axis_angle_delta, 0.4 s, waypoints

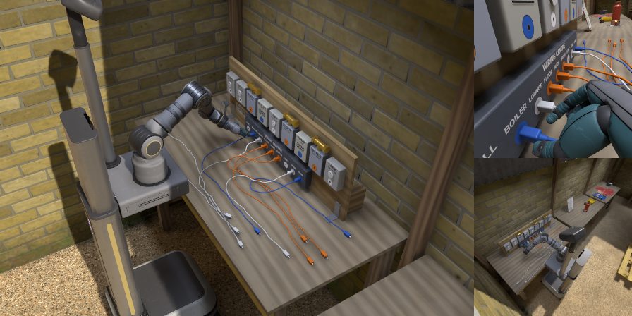R 576 134 75, 76 -2 -65, -2 -100 0, 15, tips 11 21 104, 13 59 105, 5 38 55. Base. Camera -301 -1344 1318, 38 68 -63, 87 -49 -1

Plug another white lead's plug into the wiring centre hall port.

position: -12.6 7.6 2.2; rotation: 0.03 -0.05 1.00 19.6; gripper: 3.3; thumb: 0.2 -1.3 0.1; index: 0.0 1.1 0.0; middle: 0.0 -0.1 0.7
base: 0.0 0.0 0.0
